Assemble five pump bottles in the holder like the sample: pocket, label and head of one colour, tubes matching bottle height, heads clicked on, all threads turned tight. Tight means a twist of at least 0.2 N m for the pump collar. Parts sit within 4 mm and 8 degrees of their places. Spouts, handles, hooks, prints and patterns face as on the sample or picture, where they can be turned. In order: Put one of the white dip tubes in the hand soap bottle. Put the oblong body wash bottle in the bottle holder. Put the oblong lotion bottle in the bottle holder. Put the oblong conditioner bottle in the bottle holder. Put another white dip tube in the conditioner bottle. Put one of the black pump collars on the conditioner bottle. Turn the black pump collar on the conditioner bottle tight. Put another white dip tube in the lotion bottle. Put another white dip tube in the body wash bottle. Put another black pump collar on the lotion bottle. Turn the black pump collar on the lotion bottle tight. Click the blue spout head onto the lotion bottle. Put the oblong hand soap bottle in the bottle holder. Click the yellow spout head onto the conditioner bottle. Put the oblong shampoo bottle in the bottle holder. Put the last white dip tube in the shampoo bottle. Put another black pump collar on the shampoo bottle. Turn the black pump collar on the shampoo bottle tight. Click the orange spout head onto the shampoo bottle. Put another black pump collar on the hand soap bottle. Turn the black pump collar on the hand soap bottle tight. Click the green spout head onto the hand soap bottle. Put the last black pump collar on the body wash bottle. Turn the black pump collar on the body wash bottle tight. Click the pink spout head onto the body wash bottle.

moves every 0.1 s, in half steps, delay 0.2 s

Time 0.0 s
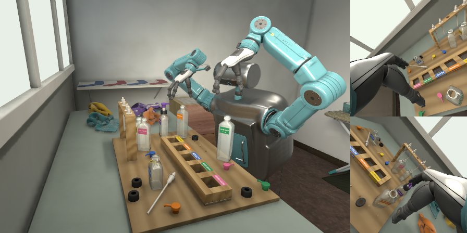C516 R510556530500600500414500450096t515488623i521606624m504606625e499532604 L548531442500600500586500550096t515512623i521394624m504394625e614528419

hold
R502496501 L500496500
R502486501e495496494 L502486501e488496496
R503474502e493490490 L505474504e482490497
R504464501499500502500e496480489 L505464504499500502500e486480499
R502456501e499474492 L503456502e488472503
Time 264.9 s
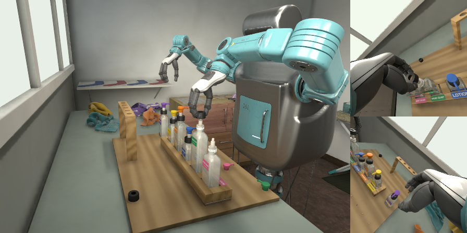C516 R496535536512598484421500439044t515517624i524577625m506576626e550522608 L523550424500600500577500564025t516474624i524433625m507434625e573498374

L500530500
L502524501
L500520500
L500518500
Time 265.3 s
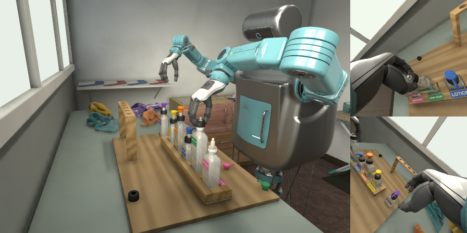C516 R496535536512598484421500439044t515517624i524577625m506576626e550522608 L523556424500600500577500564025t516474624i524433625m507434625e571502373

hold
hold
L501506498
L501498498
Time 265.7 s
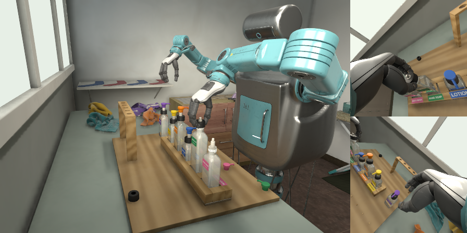C516 R496535536512598484421500439044t515517624i524577625m506576626e550522608 L523557424499600501577500564025t515474623i524433625m507433625e571502373

L500486500
L500472500e507478505
L500462500
L502462501
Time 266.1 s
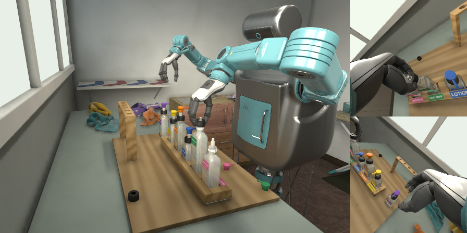C516 R496535536512598484421500439044t515517624i524577625m506576626e550523608 L523555424500600501577500564025t515474623i524433625m507434625e572502373

L500470500
L500478500
L500488500
hold
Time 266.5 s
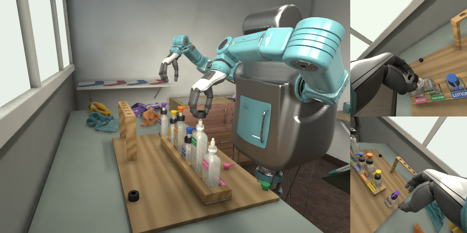C516 R496535536512598484421500439044t515517624i524577625m506576626e550522608 L523548424500600500577500564025t515474623i524433625m507434625e573498374

hold
hold
L499510502
L499520502
L499532502
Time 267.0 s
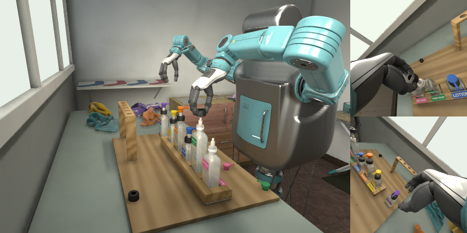C516 R496535536512598484421500439044t515517624i524577625m506576626e550522608 L523547424500600500577500564025t515474623i524433625m507434625e574497374

L500538500500502500500
L500534500500510500500
L500522500500520500500
L500516500500530500500
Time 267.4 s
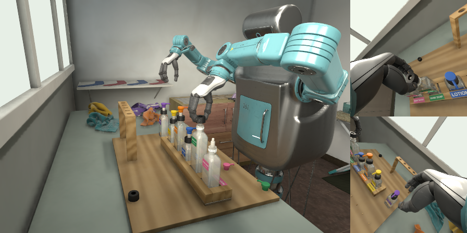C516 R496535536512598484421500439044t515517624i524577625m506576626e550522608 L523554424500600500578500563025t515474623i524433625m507434625e572500373

L500512500500534500500
L501510498500536500500
L499510497500534500500e528508476
L498508499500528500500t503484496i499509497m499510496e520506484
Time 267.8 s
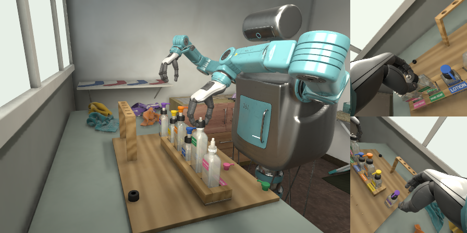C516 R496535536512598484421500439044t515517624i524577625m506576626e550522608 L523557424500600500589500545025t515474623i524433625m507434625e575504369

L500506500500520500500
L500504500500512500500
Lt502482496m500508497
hold
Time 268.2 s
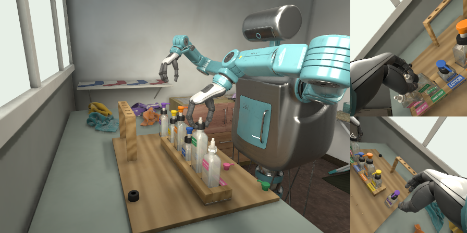C516 R496535536512598484421500439044t515517624i524577625m506576626e550523608 L522559424500600500596500528025t517475624i524434625m506435624e579506365

hold
L500500500500528500500
L500502500500558500500
L498502499502582501500t500482495i499508498
L498502499502594501500
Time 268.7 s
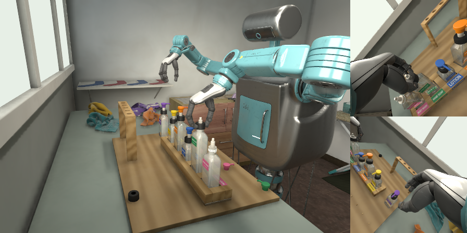C516 R496535537512598484421500439044t515517624i524577625m506576626e550523608 L522558424500600500598500520025t517475624i524434625m506435624e581507364

L498502499500598500500e536526476
L498502499500598500500
L498502499500598500500
L497502501499598502500
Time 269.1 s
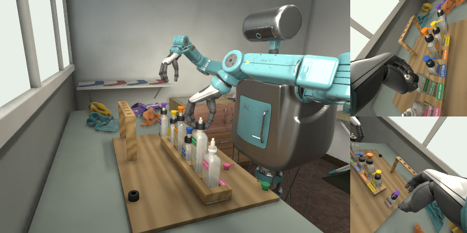C516 R496535536512598484421500439044t515517624i524577625m506576626e550523608 L522559424500600500591500458025t517475624i524434625m506435624e590513357

L497502501499600502500
L499502502500602500500
L499502502500604500500e431516540
L499502502500604500500
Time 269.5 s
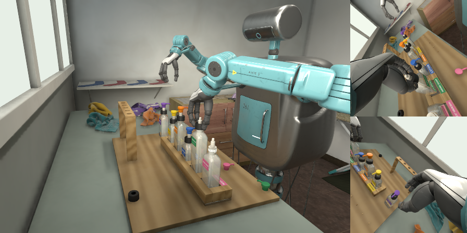C516 R496535536512598484421500439044t515517624i524577625m506576626e550523608 L522559424500600500542500409025t517475624i524434625m506435624e586519358

L501502503499602502500
L501502503497602501500e430500562
L502502501497594501500
L500500500498580499500
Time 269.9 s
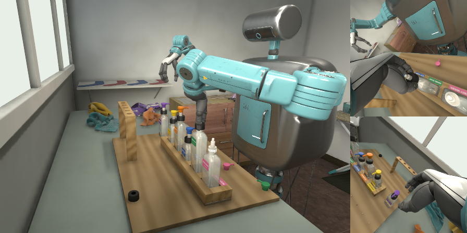C516 R496535536512598484421500439044t515517624i524577625m506576626e550523608 L522559425500600501470501405025t517475624i524434625m506435624e571522368

L500500500498550499500t499482495m500507498
hold
L500500500497504501500
hold
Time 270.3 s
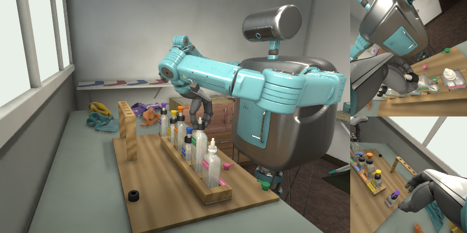C516 R496535536512598484421500439044t515517624i524577625m506576626e550523608 L522559425501600501424501435025t516475624i524434625m506435625e561522379

hold
L501502498500498500500t500489497i499505499m500505498
L501502496500494500500t500498500i500501500m500501500
L501500496500488500500t500501500i500499500m500499500
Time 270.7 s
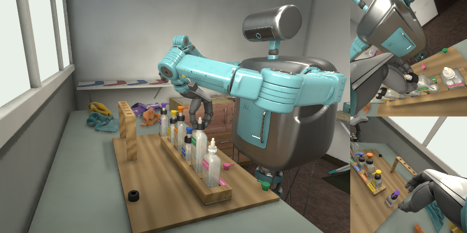C516 R496535536512598484421500439044t515517624i524577625m506576626e550523608 L522559425500600500423500436025t515474624i524434625m506434625e560522379

L501500498500478500500t500501500i500498500m500499500
L500502500500454500500t500502500i500498500m500498500e528498467
L500502500500430500500t500502500i500497500m500497500
L501500498500410500500t501505500i500494500m500492500
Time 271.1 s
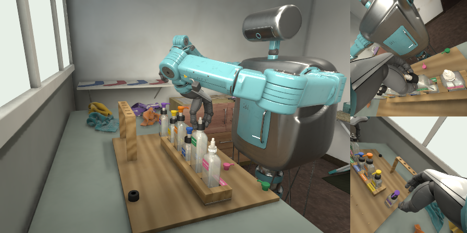C516 R496535536512598484421500439044t515517624i524577625m506576626e550523608 L522559425500600500429500430029t515477624i524432625m506433625e562522377

L501500498500396500500m500494500e575490437
L500498500500388500500t500503500
L500498500499386502500t500501500
L500500500501392503500
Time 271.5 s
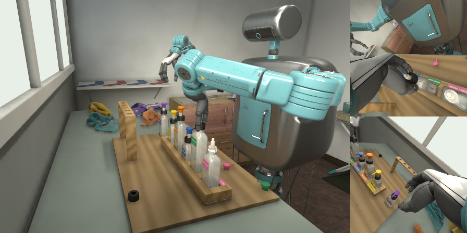C516 R496535536512598484421500439044t515517624i524577625m506576626e550522608 L522559424500600499482500402038t515480624i524427625m506426625e574522366

L500500500502398501500
L500500500502402501500e538462488
L499498502502404501500
L501498503502406501500
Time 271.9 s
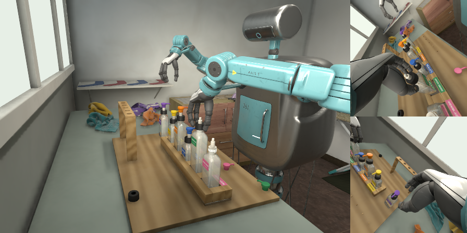C516 R496535536512598484421500439044t515517624i524577625m506576626e550522608 L522559424500600499557499418041t515481624i524426625m506425625e588517357

L500500500502404501500e475490512
L498500499500400500500
L497500501500394500500
L497498501500388500500e422462560
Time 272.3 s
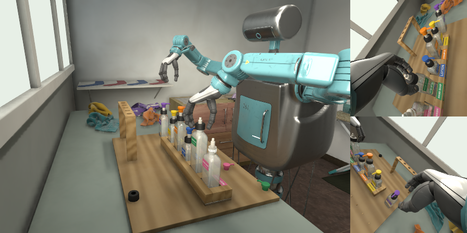C516 R496535536512598484421500439044t515517624i524577625m506576626e550523608 L523559425500600500596500472041t515481624i524426625m506425625e589511358

L500500500500386500500e419456576
L500500500500386500500e424452586
L500500500498386499500e437436595
L500500500498386499500e454418607
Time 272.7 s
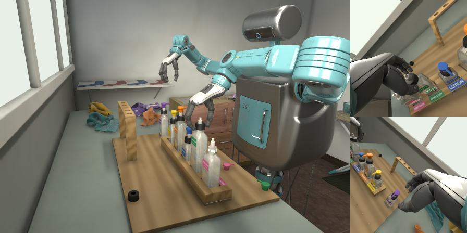C516 R496535536512598484421500439044t515517624i524577625m506576626e550522608 L522559425500600501588499548041t515481624i524426625m506425625e574505369

L500498500498386499500e471412613
L500498500500388500500e479434603
L500498500500400500500
L498500499500418500500
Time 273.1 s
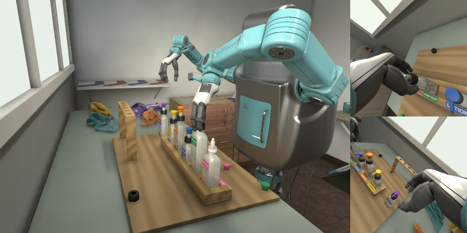C516 R496535536512598484421500439044t515517624i524577625m506576626e550522608 L522559425501600500525500597041t515481624i524426625m506425625e564489390

L500502500500452500500
L500500500500482500500
hold
L500500500
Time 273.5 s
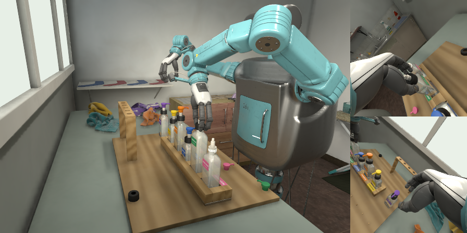C516 R496535536512598484421500439044t515517624i524577625m506576626e550522608 L522559425500600500467500595041t515481624i524426625m506425625e560488400

hold
L500502500500502500500t500495500i499504500m500505500
L500500500500504500500e503494503
L500500500500506500500t500495500i500504500m500505500
L500500500500506500500t500496500i500504500m500505500
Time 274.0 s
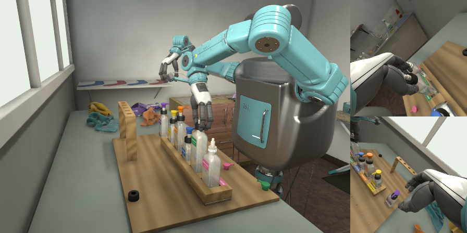C516 R496535536512598484421500439044t515517624i524577625m506576626e550522608 L522559425500600500466500594039t515481624i524426625m506426625e560488400

L500500500500508500500t500496500i500504500m500505500
L500500500500512500500t500501500i500504500m500502500
L500500500500530500500i500504501m500499500
L500500500500554500500i500504501
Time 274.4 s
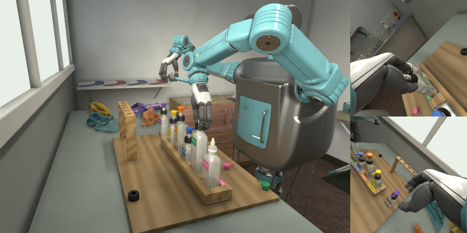C516 R496535536512598484421500439044t515517624i524577625m506576626e550523608 L522559424500600500471500596029t516476624i524432625m506432626e561487400

L500500500500580500500i500505500
L499500502502600501500i500507500e538486452
L499500502502610501500i500507499
L502502501500612500500i500506500
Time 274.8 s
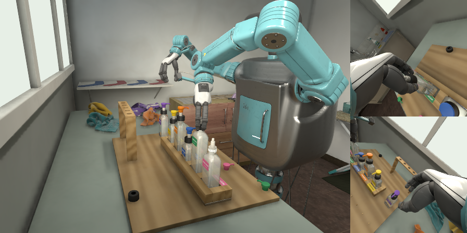C516 R496535536512598484421500439044t515517624i524577625m506576626e550523608 L522559424500600500507500600029t516478624i524436626m506431626e564486396

L502502501500612500500i500507500e561514415
L502500501500612500500
L500500500500612500500t499499500i500505500m500501500e573536411
L501502498500612500500t500491499i499504498m500505499
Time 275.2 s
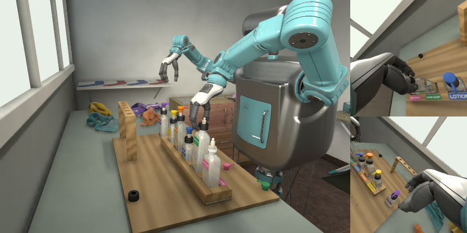C516 R496535536512598484421500439044t515517624i524577625m506576626e550523608 L522559425501600500577500564025t516477624i524444626m506431626e575486381

L501502498500606500500t500484496i498506496m500509497
L499500496502596501500t500479494i498507495m500510496
L499500497503586499500t500485496i499505498e532532469
L498500499503584499500i499504500m499510497
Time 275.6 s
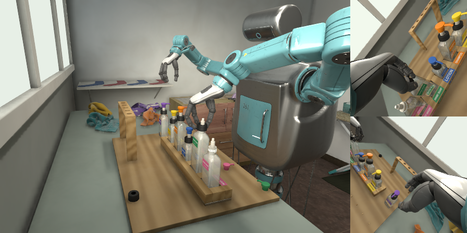C516 R496535536512598484421500439044t515517624i524577625m506576626e550522608 L523559425500600499599500489013t517471624i523451624m506435625e589495364

L498500499500584500500t499489497i499503500e494556481
L498500499500586500500t498488496i499504499m499512496e474586483
L499502497500596500500t498487496i499505499e456588498
L501502498500608500500t498486495m500511496
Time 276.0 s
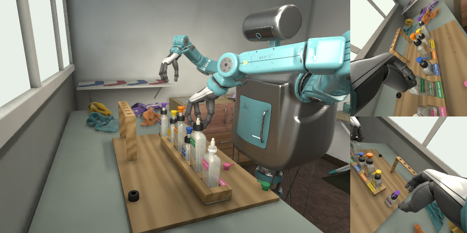C516 R496535537512598484421500439044t515517624i524577625m506576626e550522608 L523559425500600500575500434006t518467623i522454623m506435625e592504359

L498502499500614500500t498485495
L497502501500616500500t497484495i499504498e417522550
L497502501500616500500
L497502501498612499500i499505498m500511496e419498569
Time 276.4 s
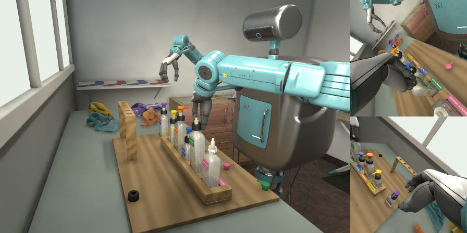C516 R496535536512598484421500439044t515517624i524577625m506576626e550522608 L523559425500600500511500401005t519467623i522456623m506437625e581518361

L497502501498600499500t496484495m500512496
L498502499497582501500e449492556
L500502500497548501500
Lt497482494i498505498m500513495
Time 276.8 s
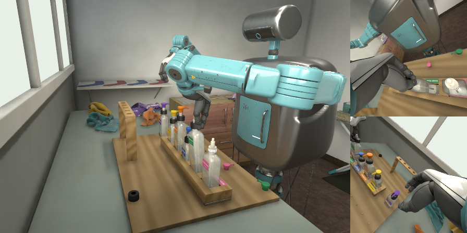C516 R496535536512598484421500439044t515517624i524577625m506576626e549523608 L523559425500600501438501421005t518467624i523456623m506437625e565519374

L500502500496504499500
hold
Lt499481494
hold
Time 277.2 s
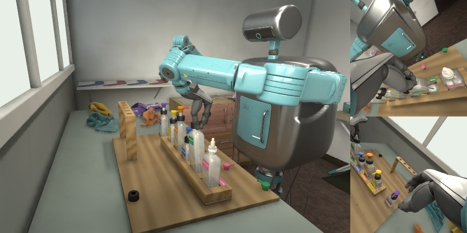C516 R496535536512598484421500439044t515517624i524577625m506576626e549523608 L523559425500600501423501436005t518468624i523457623m507438626e562518378

Lt499484495i499501500m499509497
Lt498498499i502488503m499499499
Lt497511500i503471504m500489500
Lt497515500i502471502m500487499
Lt496517500i500477499m500487499
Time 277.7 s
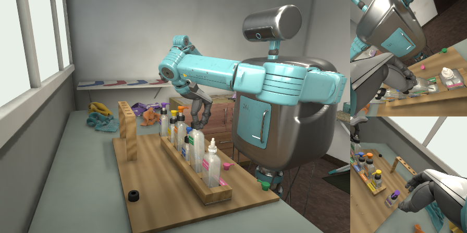C516 R496535536512598484421500439044t515517624i524577625m506576626e549523608 L523559425500600500423500436006t518467624i523456624m507437626e561518378

Lt498510500i499488498m500494500
Lt499503500
hold
hold
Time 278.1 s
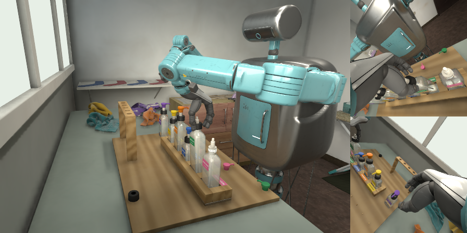C516 R496535536512598484421500439044t515517624i524577625m506576626e549523608 L523560425500600500423500436043t515483624i524426625m506423625e561518378

hold
hold
L500500500500498500500t500498500i500501500m500502500
L498500499500494500500t500495500i500502500
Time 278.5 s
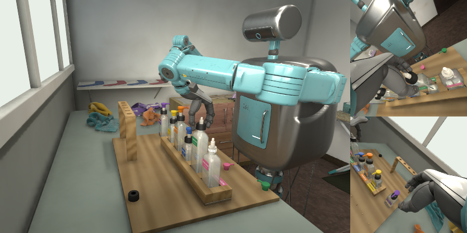C516 R496535536512598484421500439044t515517624i524577625m506576626e549523608 L523560425500600500423500436044t515483624i524424625m507423625e561518378

L498500499500486500500t500498500i500501500
L500500500500476500500
L500500500500456500500e527494471
L500500500500432500500t500501500
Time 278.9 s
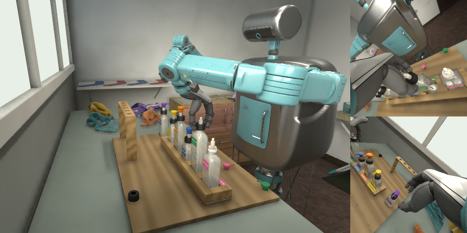C516 R496535536512598484421500439044t515517624i524577625m506576626e549523608 L522559425500600500426500433039t515480624i524425625m506425625e562518378

L500500500500410500500
L501500498500394500500e577490436
L501498498502388501500
L500498500501388503500
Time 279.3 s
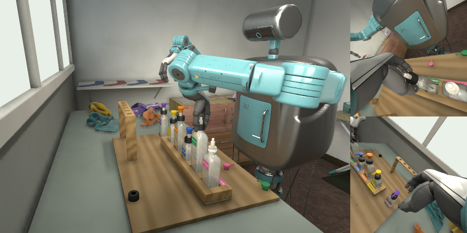C516 R496535536512598484421500439044t515517624i524577625m506576626e550522608 L522560425500600499463499407040t515481624i524425625m506425625e570518369

L500498500501394503500e569468467
L500498500502402501500e557452482
L500500500503408499500
L501500503502410501500
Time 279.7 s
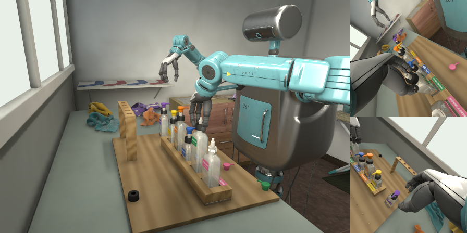C516 R496535536512598484421500439044t515517624i524577625m506576626e550522608 L522560424500600499541499409040t515481624i524425625m506425625e586513359

L501500503500412500500
L499498502500410500500e492446523
L498500499500408500500
L498500499500404500500e457452544
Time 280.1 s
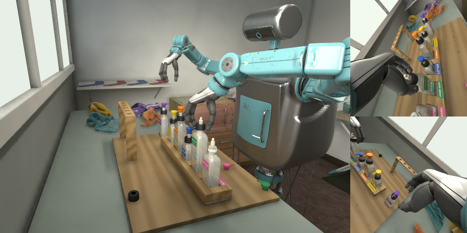C516 R496535536512598484421500439044t515517624i524577625m506576626e550522608 L523560425500600499588500452040t515481624i524425625m506425625e592504359

L498498499502394501500
L497498501502388501500e429452577
L499500502500386500500
L499500502498386499500
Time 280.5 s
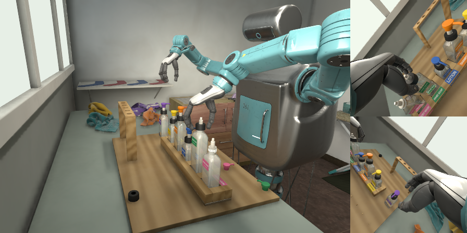C516 R496535536512598484421500439044t515517624i524577625m506576626e550522608 L522560424501600500598499519040t515481624i524425625m506425625e584493368

L500500500500386500500e435482590
L500500500500386500500
L500500500500386500500
L501502503500394500500
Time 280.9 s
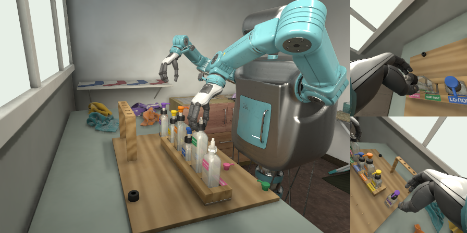C516 R496535536512598484421500439044t515517624i524577625m506576626e550523608 L522559424500600500553500585040t515481624i524425625m506425625e569487386

L499502502500408500500e472504550
L500500500498434499500e487488542
L500498500500468500500
hold
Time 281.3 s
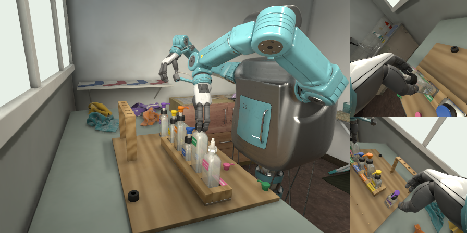C516 R496535536512598484421500439044t515517624i524577625m506576626e550523608 L522560425500600500480500598040t515481624i524425625m506425625e561489398

L500502500
hold
hold
hold
